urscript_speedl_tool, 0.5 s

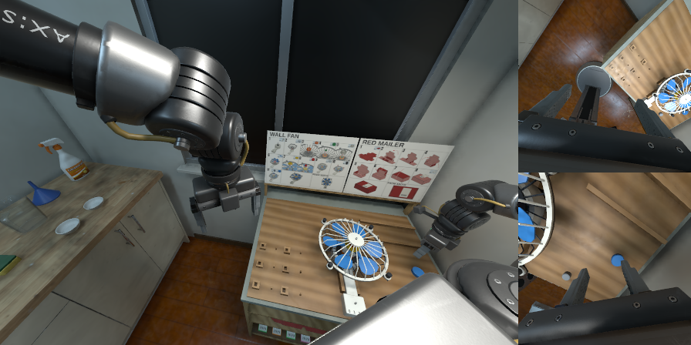R 600 622 317, 0 100 0, 83 0 56, 56. L -67 332 245, 0 100 0, 93 0 37, 110. Base. Head -22 39. Camera 1634, 0 63 78, 100 0 0

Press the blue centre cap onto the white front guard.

speedl(in_tool([-0.083, 0.052, 0.168, 0.00, 0.00, 0.00]), a=5) # right
rq_move(125) # right
speedl(in_tool([0.000, 0.000, 0.000, 0.00, 0.00, 0.00]), a=5) # left
rq_move(0) # left
set_base([0.000, 0.000, 0.000])
set_head([0.00, 0.00])
